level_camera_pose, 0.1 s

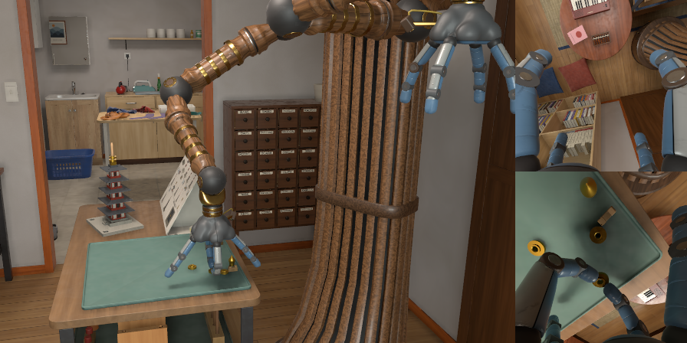R -128 677 1412, 0 100 0, 27 0 -96, 19, tips 0 -20 162, 135 0 167, 0 19 162, -134 0 167. L 392 115 1005, 0 100 0, -72 0 70, 195, tips 0 110 179, 110 0 179, 0 -110 179, -110 0 179. Base. Camera 721, 0 25 97, 100 -1 0
R468669603500600500527500404019t500500500i500500500m500500500r500500500 L598529501500600500428500570195t500500500i500500500m500500500r500500500 B500500500

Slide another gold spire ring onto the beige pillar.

R468667603500600500527500404005t500505498i493500505m500493496r504500503
